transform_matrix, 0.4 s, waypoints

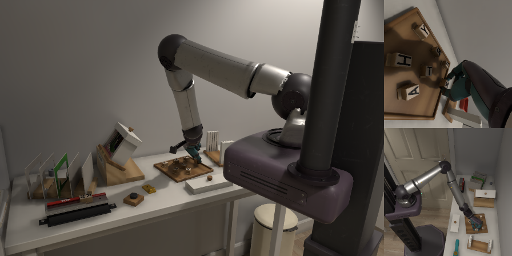R 570 -205 32, -14 -51 -85, 96 -26 0, 8, tips 15 29 124, 16 61 126, 6 44 68, -10 40 60, -21 40 55. Base. Camera -237 653 533, 67 -68 -29, -70 -71 4
matrix: 0.222 0.965 -0.141 0.570 0.818 -0.263 -0.511 -0.205 -0.530 -0.002 -0.848 0.032; gripper: 0.008; thumb: 0.015 0.029 0.124; index: 0.016 0.061 0.126; middle: 0.006 0.044 0.068; ring: -0.010 0.040 0.060; little: -0.021 0.040 0.055
base: 0.000 0.000 0.000

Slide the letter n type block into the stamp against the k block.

matrix: 0.036 0.999 -0.025 0.568 0.846 -0.044 -0.531 -0.172 -0.532 -0.002 -0.847 0.066; gripper: 0.000; thumb: 0.017 0.048 0.118; index: 0.019 0.043 0.119; middle: 0.006 0.044 0.064; ring: -0.010 0.041 0.058; little: -0.021 0.041 0.052
